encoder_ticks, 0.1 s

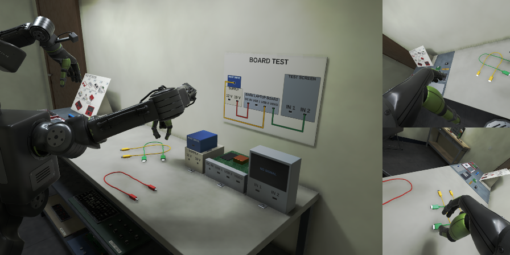R joints -32 113 25 81 147 -78 -74, 420 -417 121, -9 3 -100, 32 95 0, 28, tips 16 25 124, 23 68 125, 6 69 125, -10 40 65, -21 39 59. L joints 137 6 -78 88 100 -103 84, 355 -68 358, 0 0 -100, -100 0 0, 96, tips 15 12 123, 21 -106 124, 4 -106 125, -13 -107 122, -28 -104 102. Torso joints 326. Base. Camera -656 -697 521, 94 13 -31, 14 -99 0
1683,3331,2335,2966,3725,1158,1202,28,16,25,124,23,68,125,6,69,125,-10,40,65,-21,39,59,3605,2113,1163,3049,3180,872,3009,96,15,12,123,21,-106,124,4,-106,125,-13,-107,122,-28,-104,102,326,0,0,2048

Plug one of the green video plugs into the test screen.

1518,3405,2398,2852,3787,1077,1001,34,15,23,124,24,70,126,6,71,125,-10,40,66,-21,39,60,3604,2113,1163,3048,3181,872,3009,96,15,12,123,21,-106,124,4,-106,125,-13,-107,122,-28,-104,102,326,0,0,2048
